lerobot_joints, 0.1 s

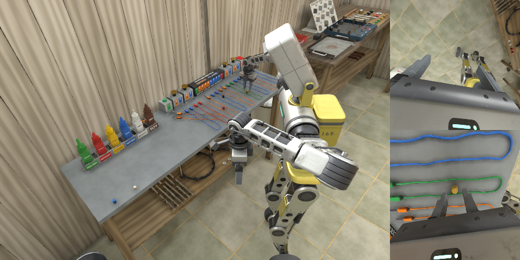R joints 36 95 -75 56 117 -62 76, 218 -716 47, -1 0 -100, -86 52 1, 36. L joints 3 122 22 119 129 -93 36, 302 317 360, 0 0 -100, 0 -100 0, 110. Torso joints 482. Base. Camera 325 949 1095, 14 -74 -65, -99 -11 -9
{"right_j1.pos": 36.4, "right_j2.pos": 94.9, "right_j3.pos": -74.7, "right_j4.pos": 56.0, "right_j5.pos": 116.8, "right_j6.pos": -62.1, "right_j7.pos": 76.1, "right_grip.pos": 32, "left_j1.pos": 2.9, "left_j2.pos": 121.8, "left_j3.pos": 21.5, "left_j4.pos": 118.9, "left_j5.pos": 129.5, "left_j6.pos": -93.4, "left_j7.pos": 35.5, "left_grip.pos": 100, "t1.pos": 481.7, "forward.pos": 0.0, "left.pos": 0.0, "turn_left.pos": 0.0}

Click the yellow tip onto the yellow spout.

{"right_j1.pos": 35.2, "right_j2.pos": 92.2, "right_j3.pos": -76.0, "right_j4.pos": 53.4, "right_j5.pos": 118.3, "right_j6.pos": -60.0, "right_j7.pos": 74.9, "right_grip.pos": 32, "left_j1.pos": 3.0, "left_j2.pos": 121.8, "left_j3.pos": 21.5, "left_j4.pos": 118.9, "left_j5.pos": 129.5, "left_j6.pos": -93.5, "left_j7.pos": 35.5, "left_grip.pos": 100, "t1.pos": 481.7, "forward.pos": 0.3, "left.pos": 0.1, "turn_left.pos": 0.0}
